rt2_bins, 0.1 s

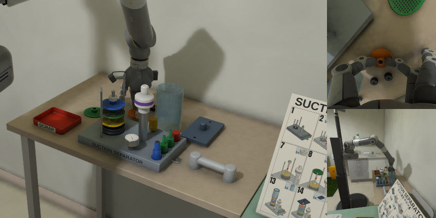R 620 -262 14, 2 2 -100, 87 49 3, 18, tips 0 -24 158, 30 111 168, 0 17 160, -30 117 164. Base. Camera -742 -644 782, 86 18 -47, 24 -97 6

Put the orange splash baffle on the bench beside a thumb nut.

0 128 128 128 128 128 128 230 128 127 129 128 128 128 128 130 129 128 128 128 128 128 128
